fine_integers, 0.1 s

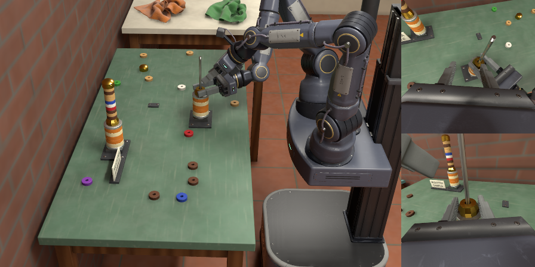R 504 10 883, 92 36 -14, 37 -93 0, 41. L 467 60 966, 66 -25 -71, -35 -93 0, 51. Base. Camera 429 1582 1760, 4 -83 -56, -100 -4 0
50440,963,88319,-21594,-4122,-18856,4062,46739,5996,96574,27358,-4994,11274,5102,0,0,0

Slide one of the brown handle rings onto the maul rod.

50558,901,88345,-22670,-2206,-19772,3139,47623,10265,93812,27833,-4091,11262,5102,-2,-6,-1
